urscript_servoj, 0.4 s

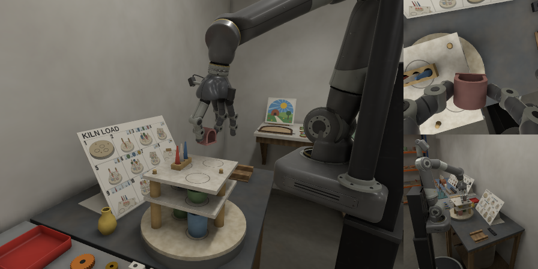R joints 11 -16 57 125 -13 67 113, 323 282 278, 19 -2 -98, 1 -100 2, 43, tips 0 -35 176, 30 98 175, 0 31 178, -30 95 176. Torso joints 767. Base. Camera -122 791 441, 66 -71 -24, -73 -68 2
servoj([0.1996, -0.2788, 0.9906, 2.1761, -0.2204, 1.1700, 1.9764])
rq_move(183)
set_thumb([0.000, -0.035, 0.176])
set_index([0.030, 0.098, 0.175])
set_middle([0.000, 0.031, 0.178])
set_ring([-0.030, 0.095, 0.176])
set_torso([0.767])
set_base([0.000, 0.000, 0.0000])

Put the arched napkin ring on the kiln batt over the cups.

servoj([0.0280, -0.0766, 1.1703, 2.0792, -0.4156, 1.1663, 2.2071])
rq_move(208)
set_thumb([0.000, -0.026, 0.174])
set_middle([0.000, 0.018, 0.175])
